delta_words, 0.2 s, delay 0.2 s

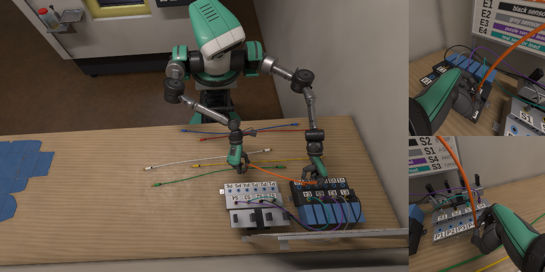R 154 887 264, 54 77 -35, -55 0 -83, 0, tips 18 37 107, 19 53 108, 6 45 63, -10 43 55, -22 42 51. L 415 889 192, -47 71 -53, -74 0 67, 0, tips 18 -38 107, 20 -53 108, 6 -45 62, -10 -43 55, -22 -43 50. Base. Camera 1003, -4 89 45, 100 5 0

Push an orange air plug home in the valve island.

R right 0 tipaway 0t501511493i502489494m500500500r500500500l500500501 L right 0 tipaway 0t501489494i501511493m500501501r500500501l500501500 B500500500
